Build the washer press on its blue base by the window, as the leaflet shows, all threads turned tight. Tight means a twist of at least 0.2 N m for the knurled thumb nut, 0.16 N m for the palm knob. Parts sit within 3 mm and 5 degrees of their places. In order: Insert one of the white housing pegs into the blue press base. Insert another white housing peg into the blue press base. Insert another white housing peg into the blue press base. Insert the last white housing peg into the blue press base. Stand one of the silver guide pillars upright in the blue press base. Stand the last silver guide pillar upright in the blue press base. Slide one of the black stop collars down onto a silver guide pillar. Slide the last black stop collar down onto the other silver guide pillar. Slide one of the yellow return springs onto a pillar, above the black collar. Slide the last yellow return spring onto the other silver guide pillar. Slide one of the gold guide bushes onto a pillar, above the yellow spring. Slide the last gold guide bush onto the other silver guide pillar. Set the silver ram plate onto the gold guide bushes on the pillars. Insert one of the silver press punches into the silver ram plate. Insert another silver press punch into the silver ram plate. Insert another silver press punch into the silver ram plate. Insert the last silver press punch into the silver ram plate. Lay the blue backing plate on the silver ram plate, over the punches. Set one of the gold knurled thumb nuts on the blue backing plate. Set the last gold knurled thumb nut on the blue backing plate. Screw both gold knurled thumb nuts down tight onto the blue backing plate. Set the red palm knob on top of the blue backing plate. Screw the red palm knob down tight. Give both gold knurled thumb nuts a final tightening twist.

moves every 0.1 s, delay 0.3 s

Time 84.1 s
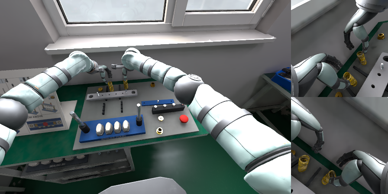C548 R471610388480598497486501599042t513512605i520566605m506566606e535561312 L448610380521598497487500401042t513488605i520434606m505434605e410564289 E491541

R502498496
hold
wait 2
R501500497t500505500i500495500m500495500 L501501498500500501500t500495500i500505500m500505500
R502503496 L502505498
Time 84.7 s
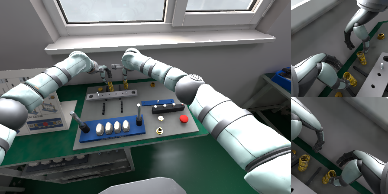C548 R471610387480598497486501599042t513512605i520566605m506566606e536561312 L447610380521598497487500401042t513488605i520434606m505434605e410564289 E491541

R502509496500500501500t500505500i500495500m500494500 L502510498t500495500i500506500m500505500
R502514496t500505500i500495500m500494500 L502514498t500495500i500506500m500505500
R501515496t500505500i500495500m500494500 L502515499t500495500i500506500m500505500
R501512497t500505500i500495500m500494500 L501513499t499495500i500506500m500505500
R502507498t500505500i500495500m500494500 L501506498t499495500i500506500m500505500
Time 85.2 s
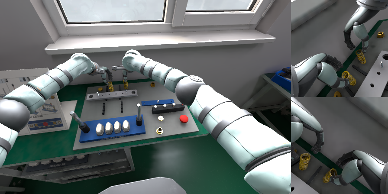C548 R471613387479598497487501599032t513516605i520562605m506561606e537563312 L448613380520598497487499401033t513484605i520439606m505438605e410566289 E491541

Rt500505500i500495500m500494500 L501501498t500495500i500506500m500505500
Rt500500499m500500499 Lt500500499i500501500m500503500
Rt500506498i499498499m500497498 Lt501494498i499504499m500502499
Rt501512497i499496499m499495498 Lt501488497i499506498m500504498
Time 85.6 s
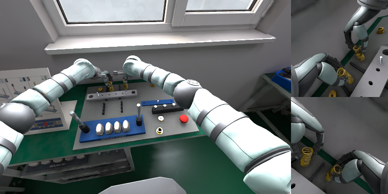C548 R471619386479598497486501599021t513521605i520556605m506555606e536566311 L448619380520598497487499401021t513479605i520446606m505444605e412569288 E491541

Rt501516496i499495498m499493498 Lt501483495i499507497m500505497
Ri499494498 Lt501485496
Ri499493498m500493497 Lt501485496i498508498m499506498
R501497497 L501497498i498508498
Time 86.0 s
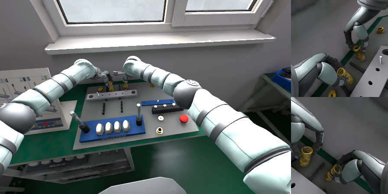C548 R471619386479598497486501599019t513522604i520554605m505553605e535566311 L448619380520598497487499401019t513478604i520447606m505446605e412569289 E491541

R501494497 L500494498
R503485495 L500484496501501500500
R504475490501498500500 L499473492501502500500e489486499
R508465479501496500500e534488510 L497462482500503500500
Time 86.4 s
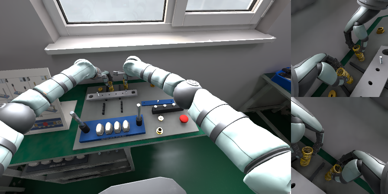C548 R471619386479598497486501599018t513523604i520554605m505553605e536566311 L448619380520598497487499401018t512477604i520447606m505446605e412569289 E491541

R512458467500495501500e543485510 L495454471500504500500
R516457458499494500500e544485506 L493454461500505500500
R518458453499493500500e542484503 L491456454499505500500
R518461451499493500500 L490460449499505500500
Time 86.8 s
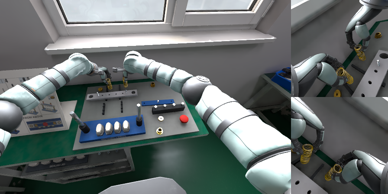C549 R473609382479598497484499599018t513523604i520554605m505553605e546562314 L447609376520598497485500401018t512477604i520447606m505446605e405563286 E491541

R518463450499493500500 L489463447499506500500
R518466449499494500500 L489467446499506500500
R519467448498494500500 L489469445499506500500
R519469447498493499500 L489471444499505500500
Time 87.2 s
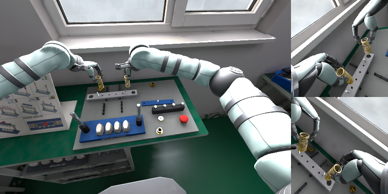C548 R480591363479598496474499597018t513523604i520554605m505553605e565555316 L443590358520598496478501402018t512477604i520447606m505446605e388554275 E491541

R519471447499493499500 L489474443499505500500
R518476450499494500500 L489478445498505499500
R516482456499496500500 L490483450498505500500
R512491469499498499500 L493492462
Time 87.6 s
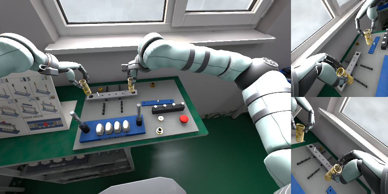C548 R488578340480598493465499594018t513523604i520554605m505553605e579546314 L438577334519598495470501405018t512477604i520447606m505446605e375544258 E491541

R507499481 L495499475
R503502492 L497502487
R501501498499499500500 L499502496
R501500499
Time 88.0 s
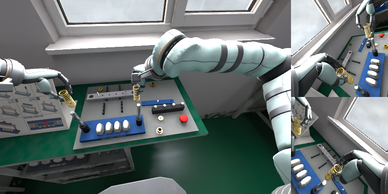C548 R494571322480598493460499592018t513523604i520554605m505553605e587539311 L434571313518598494465500406018t512477604i520447606m505446605e369535239 E491541

L501499499
hold
L501498498
hold
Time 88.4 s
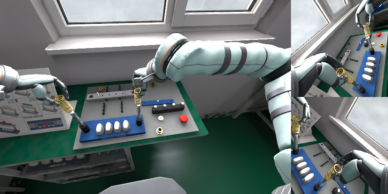C548 R495572320481598491459500591018t513523604i520554605m505553605e587538311 L433572310519598492465500406018t512477604i520447606m505446605e368534235 E491541

hold
hold
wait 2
R500499500 L502498499
hold
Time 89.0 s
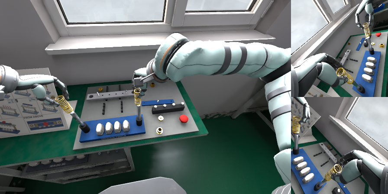C548 R495572320481598491459500591018t513523604i520554605m505553605e587538311 L433572310519598492465499407018t512477604i520447606m505446605e368534235 E491541

hold
hold
R501500499 L501501499
R502502499 L502503499
R502505500 L502505499
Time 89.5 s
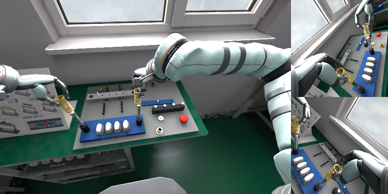C548 R495572320481598491459500591018t513523604i520554605m505553605e587539311 L433572310519598492464499407018t512477604i520447606m505446605e368534235 E491541

R502506500 L502506500501500500500
R501506499 L501505500
R501505499 L501505499
R501505499 L501504498
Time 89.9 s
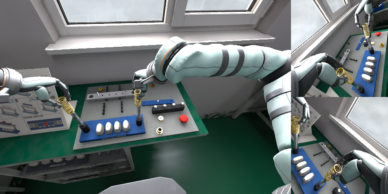C548 R495574321481598491459500591018t513523604i520554605m505553605e588540311 L433574310518598493464500407018t512477604i520447606m505446605e368535236 E491541

R501504499i499492498m500494498 L501503499
L501501499
R501499499
hold
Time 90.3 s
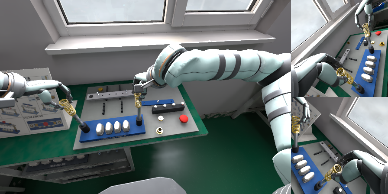C548 R495577321481598491459500591018t513523604i520554605m505553605e588542311 L434577310519598493464500407018t512477604i520447606m505446605e368536236 E491541

hold
Li499509497
hold
hold
R501509499 L501509499
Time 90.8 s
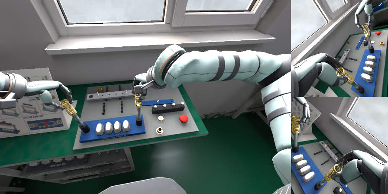C548 R495577321481598491459500591018t512523604i520554605m505553605e588542311 L434577310519598493464500407018t512477604i520447606m505446605e368536236 E491541

R501521499 L501522499
R501534499 L500534499
R501543499 L500542499
R501540499 L501540499
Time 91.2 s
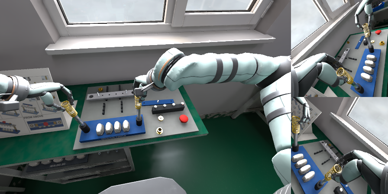C548 R495581321481598491459500591018t512523604i520554605m505553605e588544311 L434581310519598493464500407018t512477604i521448606m505446605e368537236 E491541

R501531499 L501531499
R501518498 L501518499
R501507498 L501506499
L501500499
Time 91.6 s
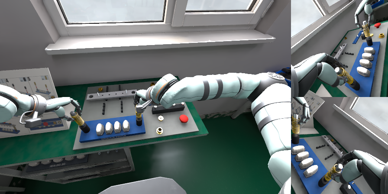C548 R495598321481598491459500591018t512523604i520554605m505553605e588556310 L434598310519598493464500407018t512477604i521448606m505446605e367544237 E491541

hold
hold
hold
hold
